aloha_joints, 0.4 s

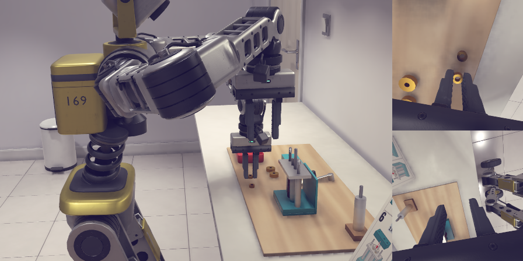R joints 121 70 -98 128 -69 100 -31, 317 -266 293, 0 0 -100, -100 0 0, 37. L joints 89 40 -117 115 77 -66 -13, 363 149 39, 0 0 -100, -100 1 0, 15. Torso joints 430. Base. Camera 140 -1178 581, 5 96 -29, 100 -6 -3
[1.557, 0.694, -2.045, 2.002, 1.348, -1.144, -0.219, 0.13, 2.118, 1.227, -1.718, 2.227, -1.201, 1.752, -0.549, 0.34, 0.430, 0.000, 0.000, 0.000]

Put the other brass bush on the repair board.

[1.522, 0.682, -2.059, 1.982, 1.303, -1.120, -0.204, 0.25, 2.119, 1.227, -1.718, 2.227, -1.201, 1.752, -0.549, 0.34, 0.430, 0.000, 0.000, 0.000]
